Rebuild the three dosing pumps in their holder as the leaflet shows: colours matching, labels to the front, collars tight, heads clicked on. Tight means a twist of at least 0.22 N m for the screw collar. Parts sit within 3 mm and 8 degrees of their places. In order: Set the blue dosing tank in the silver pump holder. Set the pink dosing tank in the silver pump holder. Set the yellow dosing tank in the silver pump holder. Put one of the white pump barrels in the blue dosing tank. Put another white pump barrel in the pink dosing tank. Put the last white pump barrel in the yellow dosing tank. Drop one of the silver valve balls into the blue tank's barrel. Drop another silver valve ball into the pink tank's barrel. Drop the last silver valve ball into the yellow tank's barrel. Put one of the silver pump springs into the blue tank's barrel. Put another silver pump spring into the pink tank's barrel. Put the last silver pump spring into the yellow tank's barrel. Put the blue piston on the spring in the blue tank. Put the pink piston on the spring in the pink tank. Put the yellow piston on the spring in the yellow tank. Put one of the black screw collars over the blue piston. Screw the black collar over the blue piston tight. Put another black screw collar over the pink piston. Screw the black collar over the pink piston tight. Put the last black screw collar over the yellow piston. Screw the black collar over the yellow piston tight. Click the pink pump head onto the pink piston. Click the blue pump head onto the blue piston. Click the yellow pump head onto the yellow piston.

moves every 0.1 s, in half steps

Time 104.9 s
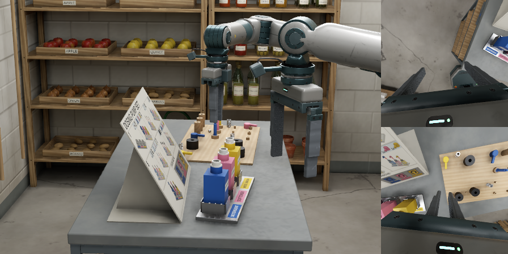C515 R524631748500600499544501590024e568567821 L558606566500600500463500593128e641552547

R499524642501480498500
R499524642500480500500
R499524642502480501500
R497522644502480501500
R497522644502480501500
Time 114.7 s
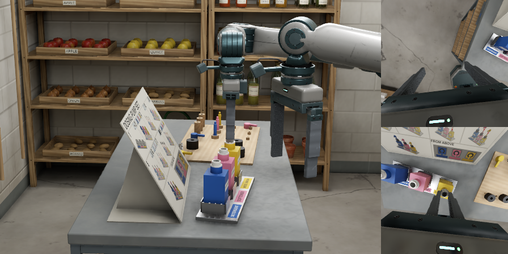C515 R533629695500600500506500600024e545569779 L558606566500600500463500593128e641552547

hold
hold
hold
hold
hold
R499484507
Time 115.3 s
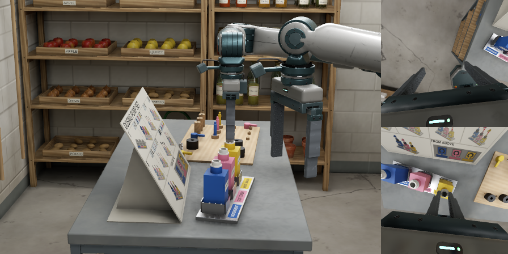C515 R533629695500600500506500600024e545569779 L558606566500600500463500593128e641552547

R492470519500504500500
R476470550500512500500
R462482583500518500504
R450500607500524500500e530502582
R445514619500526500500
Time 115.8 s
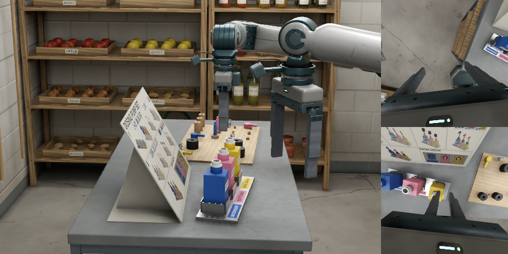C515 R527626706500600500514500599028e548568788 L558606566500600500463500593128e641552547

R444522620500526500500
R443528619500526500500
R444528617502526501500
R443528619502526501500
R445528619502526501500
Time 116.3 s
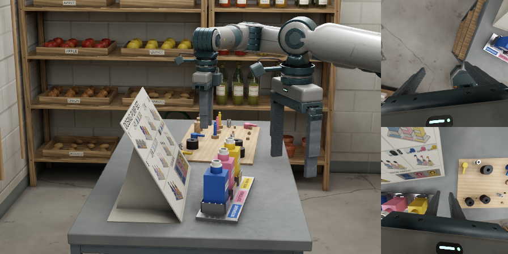C515 R515631728501600500531500595028e556571805 L558606566500600500463500593128e641552547

R444530620502526501500
R444530617500526503500e529508543
R445534616500526503500
R445540613500524503500
R449552608502524501500
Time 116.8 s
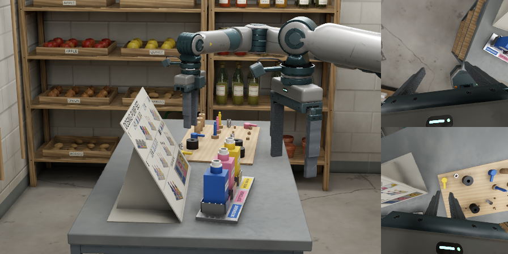C515 R503638753500600500548500587028e563574815 L558606566500600500463500593128e641552548

R456564591502520501500
R468572570502516501500
R481564541
R492548522
R499526507
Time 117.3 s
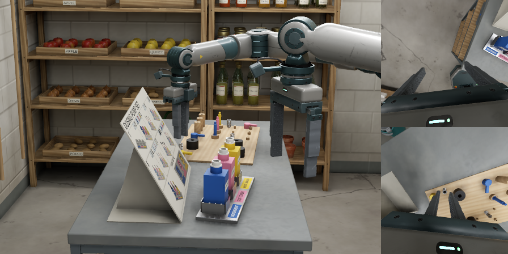C515 R495652769501600500559500581028e565579818 L558606566500600500463500593128e641552548

hold
hold
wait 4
R503496497
hold
hold
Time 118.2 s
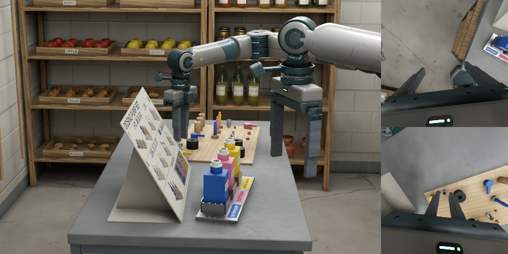C515 R495654769500600500559500581028e565579818 L558606566500600500463500593128e641552548

R503506500
R503514500
R503522500
R501524498
R501524498
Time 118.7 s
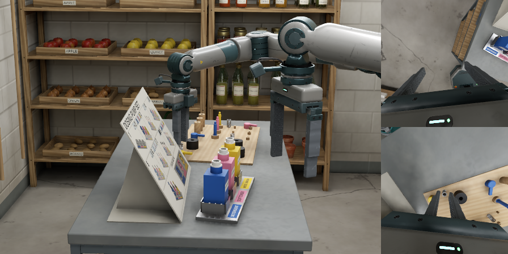C515 R495657769500600500559500581028e565581818 L558606566500600500463500593128e641552548

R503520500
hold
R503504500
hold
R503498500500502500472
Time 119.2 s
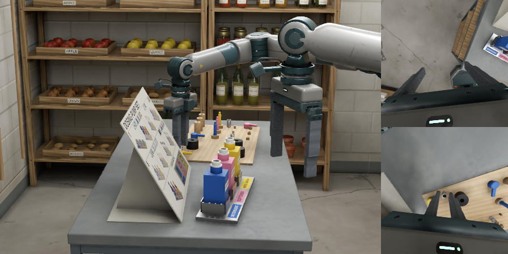C515 R495660769500600500559500581028e565582818 L558606566500600500463500593128e641552548

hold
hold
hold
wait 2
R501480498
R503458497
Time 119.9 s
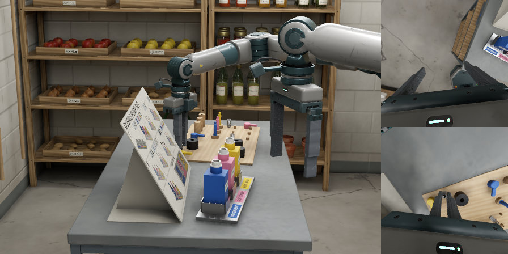C515 R495660769500600500559500581015e564582818 L558606566500600500463500593128e641552548

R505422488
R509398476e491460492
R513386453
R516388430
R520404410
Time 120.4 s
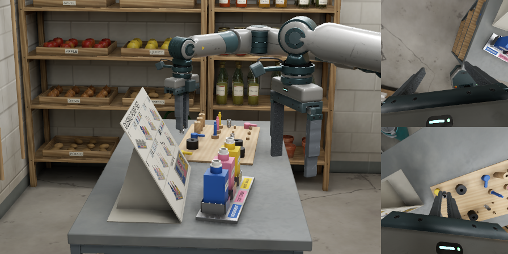C515 R496640763500600500559500580015e563574816 L558606566500600500463500593128e641552548

R523418394
R525434386
R529444378
R530456374
R530464371
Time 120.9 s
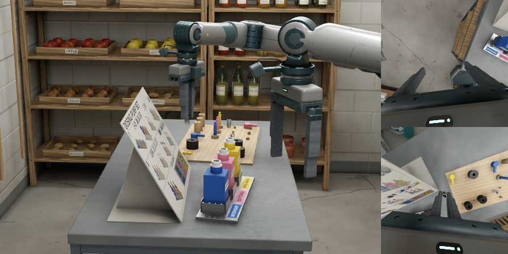C515 R501627739500600500559500580014e555569804 L558606566500600500463500593128e641552548

R528470370e457482414
R529474368e458480407
R529474368
R531476369
R530476371
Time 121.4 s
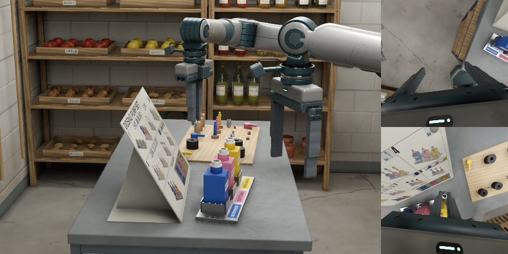C515 R507621711500600501559499581014e547565785 L558606566500600500463500593128e641552547

R530476371
R529476368
R529474368
R529476368
R530476371e491480380
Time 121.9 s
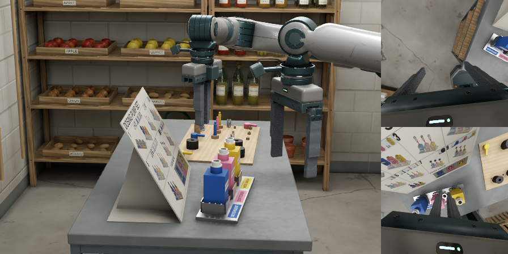C515 R513616684501600501559499580014e542562762 L558606566500600500463500593128e641552547

R530478371e496482377
R530478371e503480375
R531486369
R528498372
R525522388
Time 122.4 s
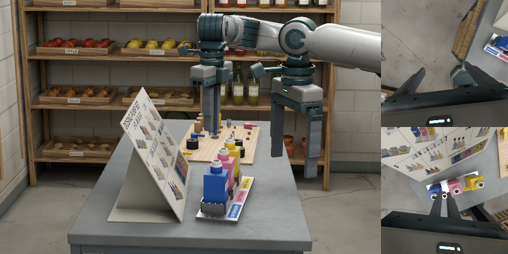C515 R519613656501600501559499580014e543558736 L558606566500600500463500593128e641552547

R520542410
R513548443
R507542472
R504524493
hold
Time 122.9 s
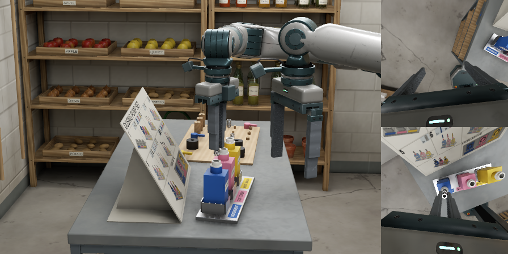C515 R521622643500600501559499580014e544562725 L558606566500600500463500593128e641552547

hold
hold
hold
hold
R501500506
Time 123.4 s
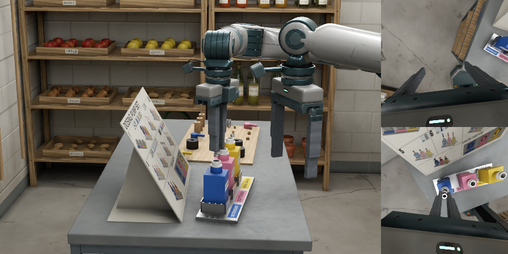C515 R521622643500600500559500581014e544563725 L558606566500600500463500593128e641552547

hold
hold
R502498504
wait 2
R502502504
R500506503
R500512503
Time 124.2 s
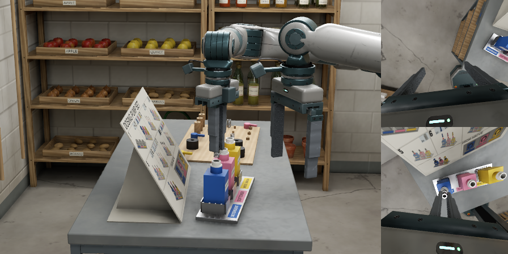C515 R521623643500600500559500581014e544563725 L558606566500600500463500593128e641552547

R500516503
R503516503
R503516503
hold
hold
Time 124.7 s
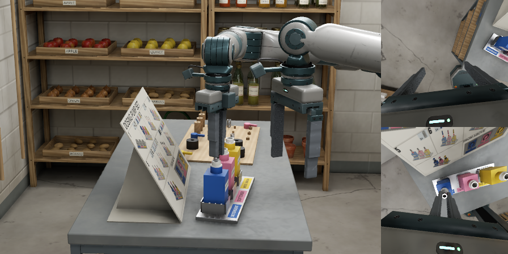C515 R521626643500600500559500581014e544565725 L558606566500600500463500593128e641552547

hold
hold
R502504504
R502510504
R500514503
R500514503
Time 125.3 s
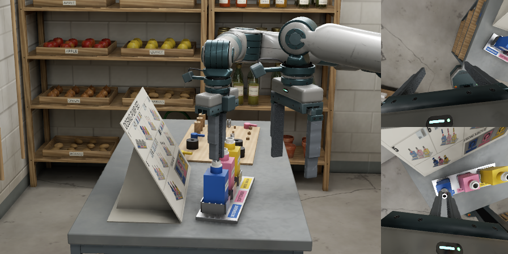C515 R521628643500600500559500581014e544566726 L558606566500600500463500593128e641552547

hold
R503504503499500502513
hold
R502498504
hold
R500494503
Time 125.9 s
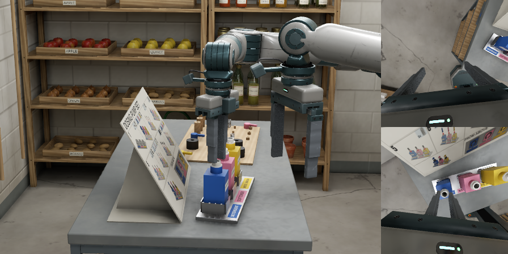C515 R521629643500600500559500581027e543567726 L558606566500600500463500593128e641552547

R502478504
R504458511
R508436538
R510426569
R512440604
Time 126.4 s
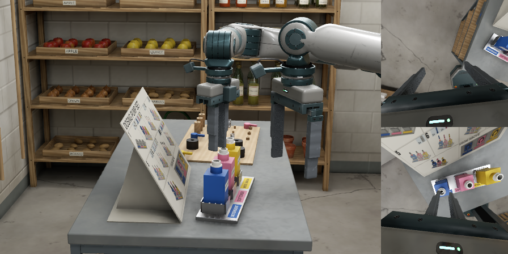C515 R522621648499600500559500581027e543562731 L558606566500600500463500593128e641552547

R516462625
R520492639
R520508642
R521522640
R520526639
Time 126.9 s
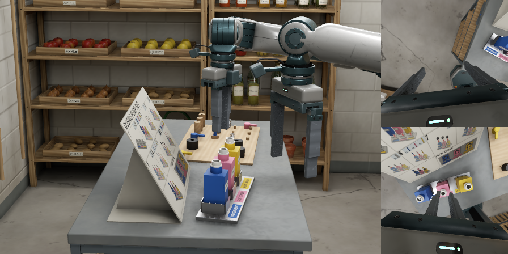C515 R525618675499600499559501581027e542562759 L558606566500600500463500593128e641552547

R521530640
R521530640e526520625
R521532640e534518628
R520530639
R520530639
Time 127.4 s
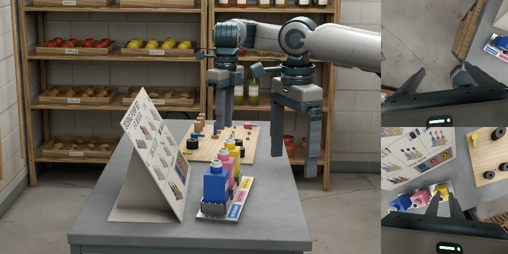C515 R528624704499600499559501581027e547566787 L558606566500600500463500593128e641552547

R521530637
R521530637
R521530637
R519530636
R519530636
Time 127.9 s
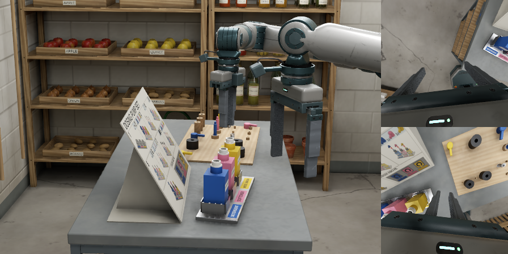C515 R532631733499600499559501581027e561572813 L558606566500600500463500593128e641552547

R519530636e584512596
R521528637
R521528637
R522528636
R521528634
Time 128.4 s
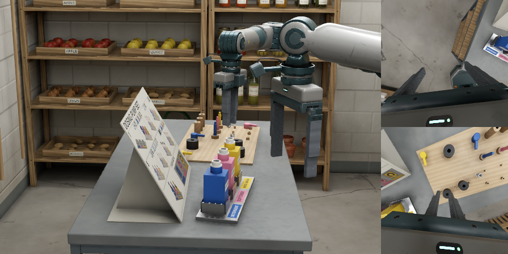C515 R535638762500600499559501581027e581574834 L558606566500600500463500593128e641552548

R521530634
R519532636
R519536633
R518544619
R516552602
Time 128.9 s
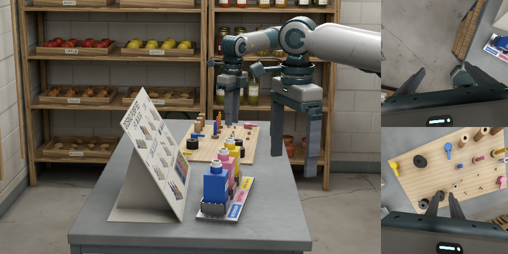C515 R539645790500600499559501581027e602576847 L558606566500600500463500593128e640552548

R513550568
R506542539
R504526514
hold
hold
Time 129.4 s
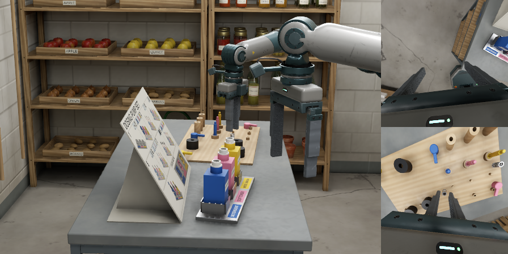C515 R540654799500600500559500581027e608576850 L558606566500600500463500593128e640552548

hold
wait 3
R503496497
R504496495
hold
R503498497
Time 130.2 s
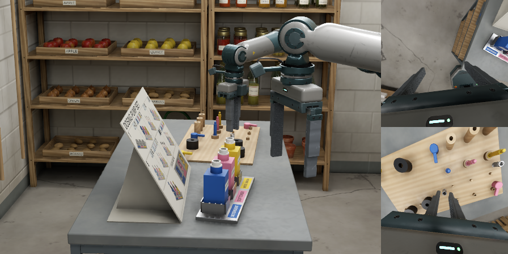C515 R540654799500600500559500580027e608576850 L558606566500600500463500593128e640552548

hold
hold
R503506500
R503514500
R503522500
R503524500
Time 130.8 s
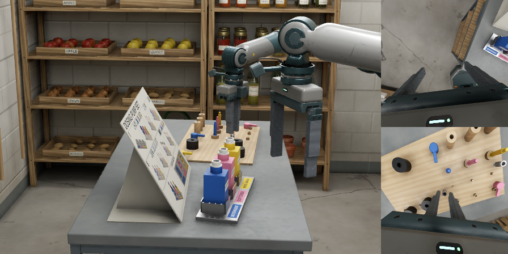C515 R540656799500600500559500581027e608576850 L558606566500600500463500593128e640552548

R501522498
R501518498
R501512498
hold
R503500500
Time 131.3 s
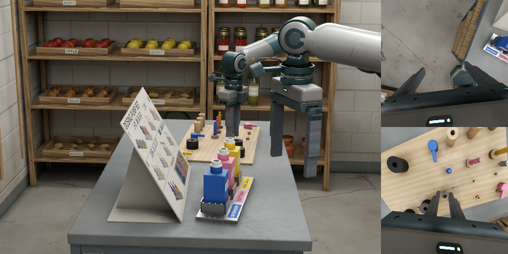C515 R540660798500600500559500581027e607576849 L558606566500600500463500593128e640552548

hold
R503496500500500500472
hold
hold
hold
hold
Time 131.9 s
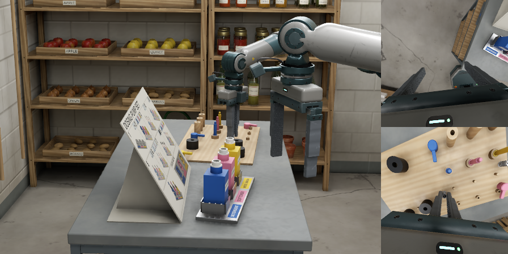C515 R540660799500600500559500581015e607576849 L558606566500600500463500593128e640552548

hold
R504480498
R502456494
R501422480
R498400459
R495396431
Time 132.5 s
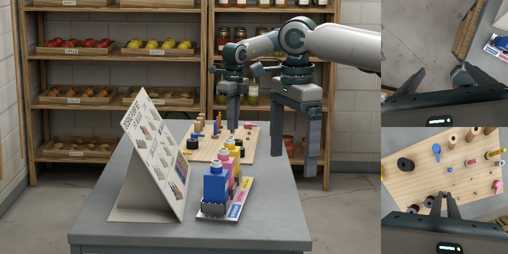C515 R540650796499600500559501580015e607575849 L558606566500600500463500593128e640552548

R491408404
R490426385e406496453
R489442373e397490443 Le496500502
R488454368e392488433
R489462363e391486425
